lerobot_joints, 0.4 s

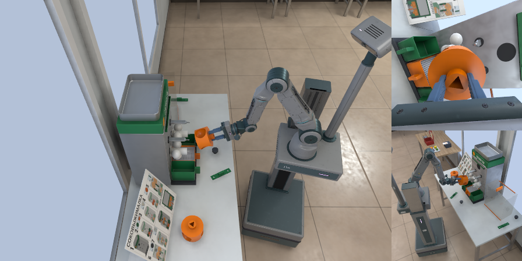R joints 86 31 -5 141 -21 -63 -73, 124 -512 294, 30 -89 -35, -7 -39 92, 41. Torso joints 599. Base. Camera 1153 -323 1547, -63 -17 -76, -26 97 -1
{"j1.pos": 85.6, "j2.pos": 31.4, "j3.pos": -5.4, "j4.pos": 141.1, "j5.pos": -21.0, "j6.pos": -63.3, "j7.pos": -73.1, "grip.pos": 38, "t1.pos": 598.5, "forward.pos": 0.0, "left.pos": 0.0, "turn_left.pos": 0.0}

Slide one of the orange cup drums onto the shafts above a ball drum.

{"j1.pos": 94.9, "j2.pos": 39.4, "j3.pos": -6.0, "j4.pos": 137.3, "j5.pos": -25.1, "j6.pos": -83.8, "j7.pos": -71.5, "grip.pos": 1, "t1.pos": 598.6, "forward.pos": 0.0, "left.pos": 0.0, "turn_left.pos": 0.0}
